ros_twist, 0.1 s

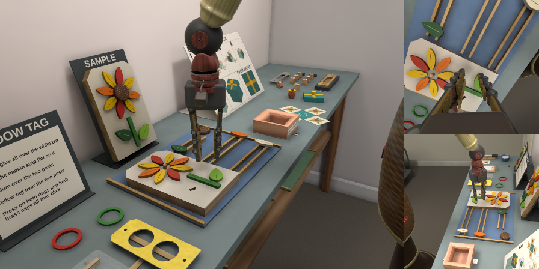R 534 301 86, -1 -1 -100, -79 -62 1, 32. Camera 68 814 465, 62 -66 -43, -74 -68 -3

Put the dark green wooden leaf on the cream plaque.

twist: {linear: {x: 0.232, y: -0.059, z: 0.001}, angular: {x: 0.01, y: 0.01, z: 0.96}}
gripper: {position: 0.039}
